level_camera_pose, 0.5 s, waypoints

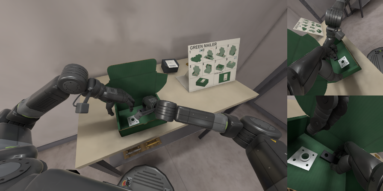R 11 483 337, -12 98 16, -31 -19 93, 25, tips 15 26 124, 21 66 126, 4 67 125, -12 66 121, -27 64 109. L -102 378 256, 1 100 -1, -95 1 -31, 69, tips 15 -5 124, 21 -88 125, 4 -89 126, -12 -89 122, -27 -91 109. Base. Head 13 45. Camera 1384, -1 73 68, 100 1 0
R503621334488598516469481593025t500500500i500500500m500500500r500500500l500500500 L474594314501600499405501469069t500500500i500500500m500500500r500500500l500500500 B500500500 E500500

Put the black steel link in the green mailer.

R503622334488598516469481593032t500496500i500504500m500504500r500504500l500504500 L474594314501600499405501469068t500501500
